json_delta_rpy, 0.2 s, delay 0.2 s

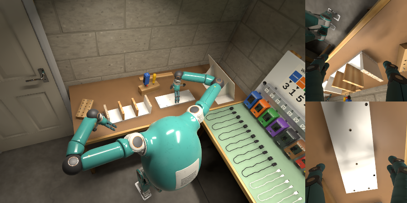R 410 -349 77, -3 -4 -100, -96 27 1, 126, tips 0 -83 141, 12 82 142, -12 81 142. L 358 297 130, 20 -33 -92, 84 54 -1, 126, tips 0 75 145, 12 -74 147, -12 -74 146. Base. Camera -326 475 1234, 50 -41 -77, -51 -85 12

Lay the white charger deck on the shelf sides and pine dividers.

{"right": {"position": {"x": -0.4, "y": -5.9, "z": -2.7}, "rotation": {"roll": 0.0, "pitch": 0.1, "yaw": 0.2}}}
